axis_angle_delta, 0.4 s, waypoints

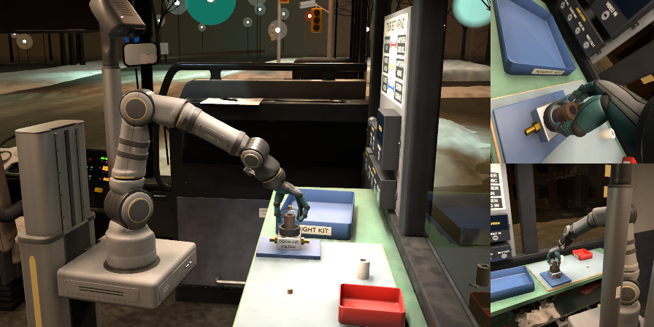R 461 143 965, -1 -1 -100, 82 58 -1, 46, tips 14 10 104, 19 69 105, 4 70 105. Base. Camera 714 -1182 1424, -27 94 -22, 96 27 0

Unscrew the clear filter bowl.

position: 0.1 -0.2 0.1; rotation: 0.01 0.00 1.00 51.8; gripper: 3.1; thumb: -0.1 2.7 -0.6; index: -0.1 -2.0 -0.4; middle: 0.0 -1.0 -0.2
base: 0.0 0.0 0.0
